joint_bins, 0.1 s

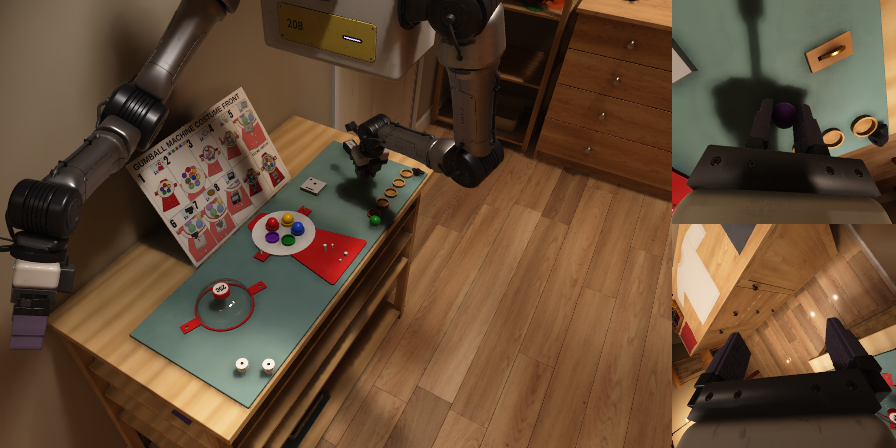R joints 49 9 -37 68 20 -68 65, 730 -109 372, 62 11 -78, -40 -80 -44, 94. L joints -13 12 -106 85 -12 -63 -18, -198 -46 53, -15 -22 -96, -80 59 0, 29. Torso joints 698. Base. Camera 888 495 999, -62 -37 -69, -51 86 0

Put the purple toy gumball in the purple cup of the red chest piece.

128 128 128 128 128 128 128 255 134 128 132 138 135 123 122 66 128 128 128 128
